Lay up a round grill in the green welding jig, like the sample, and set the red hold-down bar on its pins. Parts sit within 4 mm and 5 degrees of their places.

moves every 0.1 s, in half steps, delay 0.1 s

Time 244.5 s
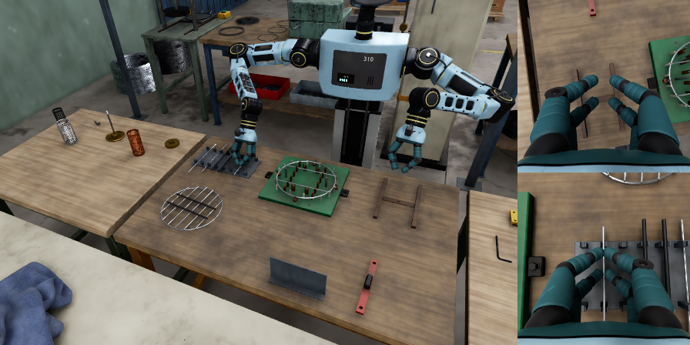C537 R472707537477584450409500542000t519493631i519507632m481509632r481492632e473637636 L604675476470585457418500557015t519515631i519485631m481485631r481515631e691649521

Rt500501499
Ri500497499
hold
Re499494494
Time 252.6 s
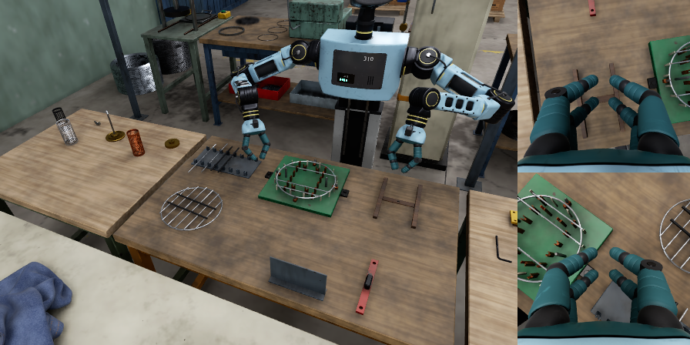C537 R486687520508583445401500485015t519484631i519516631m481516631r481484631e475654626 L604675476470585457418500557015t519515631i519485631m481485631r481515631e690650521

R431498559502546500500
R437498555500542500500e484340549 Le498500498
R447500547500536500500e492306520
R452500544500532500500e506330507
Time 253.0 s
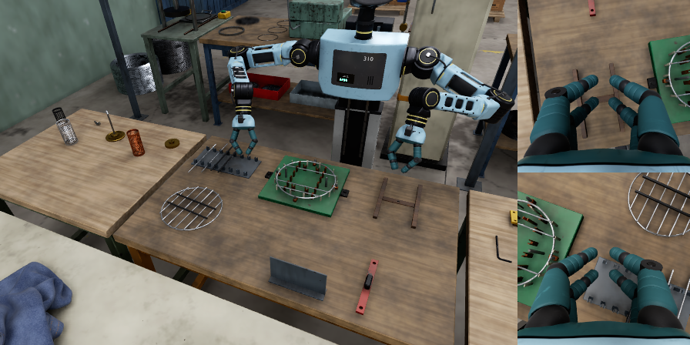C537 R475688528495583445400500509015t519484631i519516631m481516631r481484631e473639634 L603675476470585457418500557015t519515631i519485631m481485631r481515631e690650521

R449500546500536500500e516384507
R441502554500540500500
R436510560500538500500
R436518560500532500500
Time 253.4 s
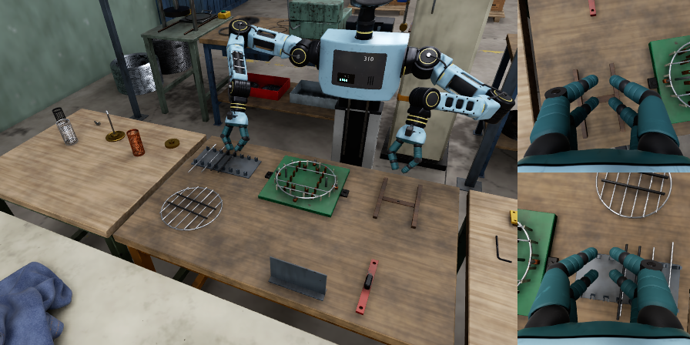C537 R465688537483583447405501531015t519484631i519516631m481516631r481484631e475613636 L604675476470585457418500557015t519515631i519485631m481485631r481515631e690650521

R451526544502522502500
R471530527
R489524513
hold
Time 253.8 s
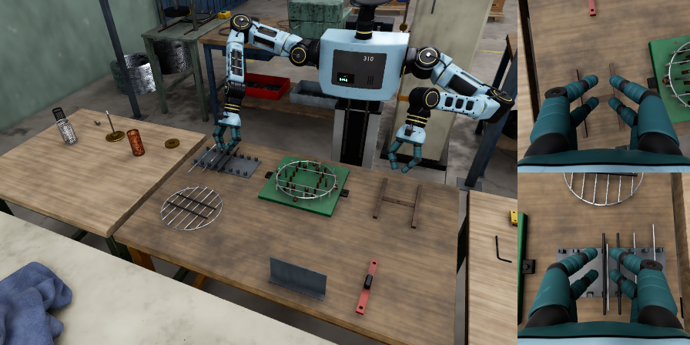C537 R457693544477583450410500543015t519484631i519516631m481516631r481484631e477609638 L604675476470585457418500557015t519515631i519485631m481485631r481515631e690650521

R503504503500500500500
R502500502
hold
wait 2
R502498502
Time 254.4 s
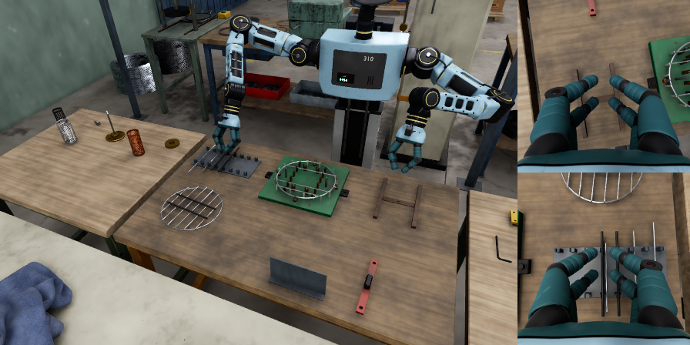C537 R457694544477584450410500543015t519484631i519516631m481516631r481484631e477610638 L604675476470585457418500557015t519515631i519485631m481485631r481515631e690650521

hold
R504496501
hold
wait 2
R502510502
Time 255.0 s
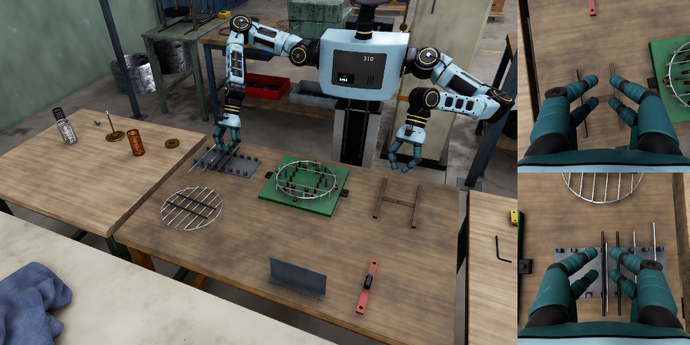C537 R457694544477584450410500543015t519484631i519516631m481516631r481484631e477610638 L604675476470585457418500557015t519515631i519485631m481485631r481515631e690650521

R504522501
R504536499
R504544499498498500500
R504544499
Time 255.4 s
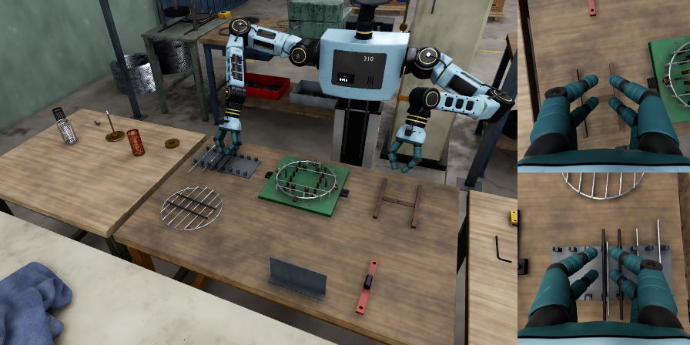C537 R457698544477584450410500543015t519484631i519516631m481516631r481484631e476613637 L604675476470585457418500557015t519515631i519485631m481485631r481515631e690650521

R502540502
R502532502
R502524502
hold
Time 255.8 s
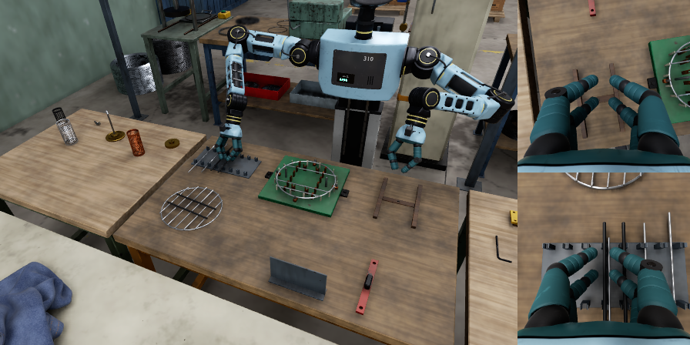C537 R458706543477583449409500542015t519484631i519516631m481516631r481484631e474620637 L604675476470585457418500557015t519515631i519485631m481485631r481515631e690650521

R502504502
hold
hold
Rt500506500i500494500m500495500r500505500
hold
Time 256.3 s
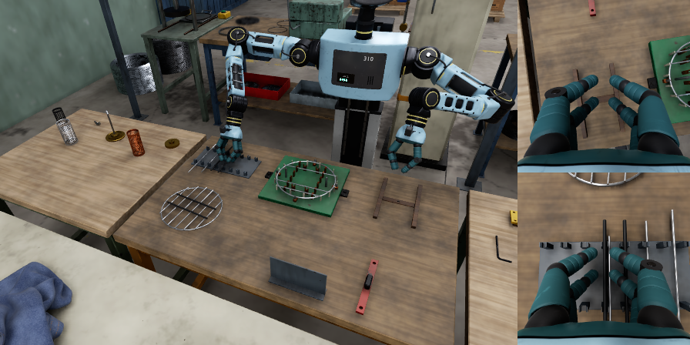C537 R458707543477583449409500542015t519484631i519516631m481516631r481484631e474621637 L604675476470585457418500557015t519515631i519485631m481485631r481515631e690650521

Rt500506500i500494500m500495500r500505500
Rt500506500i500494500m500495500r500505500
Rt500506500i500494500m500499500r500505500
Rr500505500
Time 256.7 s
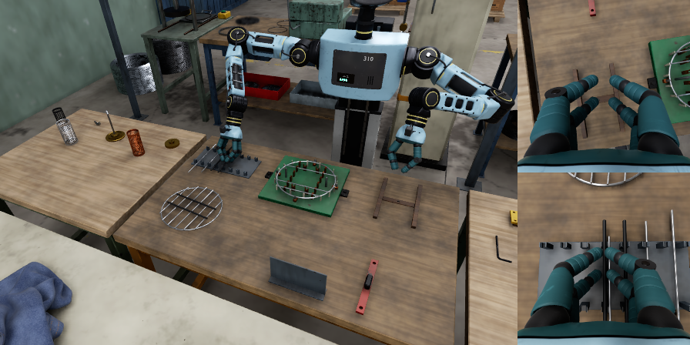C537 R458707543477583449409500542000t519492632i519508632m481511632r481490631e474621637 L604675476470585457418500557015t519515631i519485631m481485631r481515631e690650521

Rt500502499i500498499m500497499r500502499
Rt500504498i500494497m500492498r500505498
R500500502
Rm500493497
R502496502
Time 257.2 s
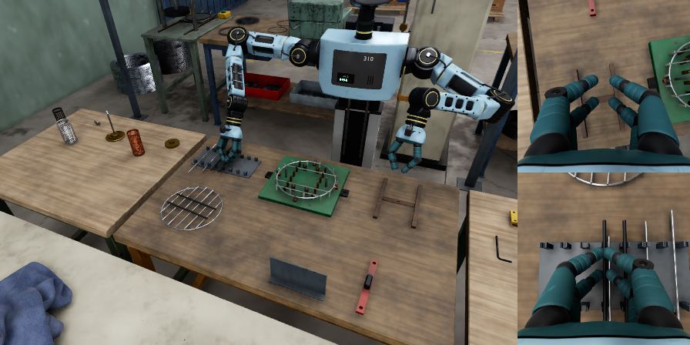C537 R458707543477583449409500542000t519494631i519507631m481510632r481492631e474621637 L603675476470585457418500557015t519515631i519485631m481485631r481515631e690650521

R502484502
R506470501
R521454493r500505498
R541448482
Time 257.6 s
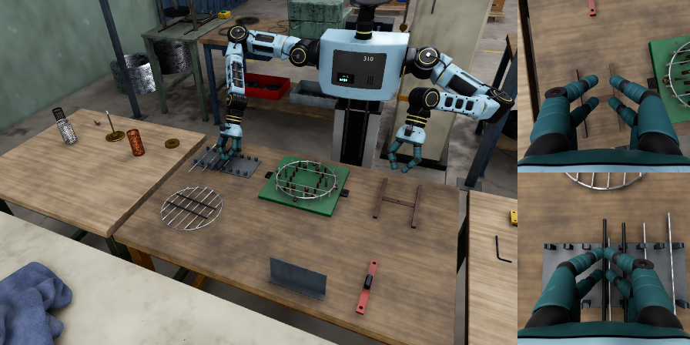C537 R459702543477583449409500542000t519494631i519507631m481510631r481492631e474618637 L603675476470585457418500557015t519515631i519485631m481485631r481515631e690650521

R569456470t500503499
R589472459t500503498i500495498
R593488458500500500500
R582498463
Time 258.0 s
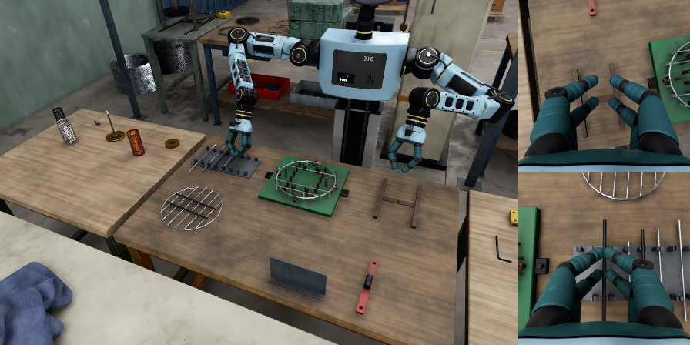C537 R470697538477583450409500542000t519494631i519507631m481510631r481491631e474622637 L604675476470585457418500557015t519515631i519485631m481485631r481515631e690650521

R556508475t500502499i500496498
R534516486
R518514496
Ri500496498
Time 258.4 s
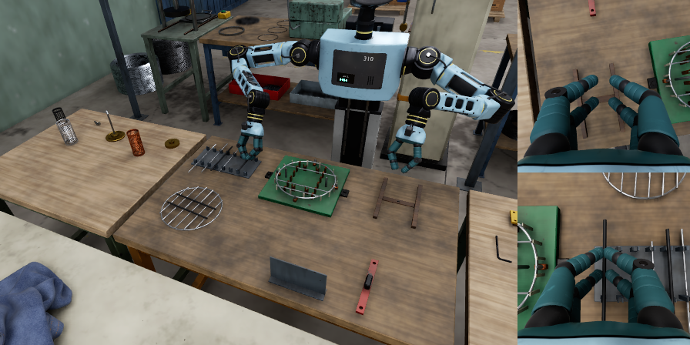C537 R480699533477583450409500542000t519494631i519507631m481510631r481491631e473639634 L604675476470585457418500557015t519515631i519485631m481485631r481515631e690650521

hold
hold
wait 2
R498500502
hold
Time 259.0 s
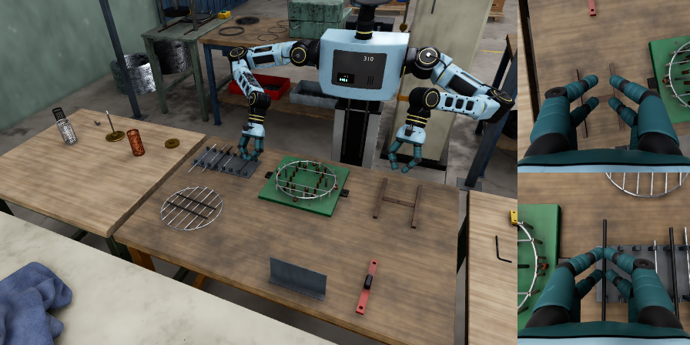C537 R480699533477583450409500542000t519494631i519507631m481510631r481491631e473640634 L604675476470585457418500557015t519515631i519485631m481485631r481515631e690650521

R498500502
Ri500497498
Rt500502499
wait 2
R500508502
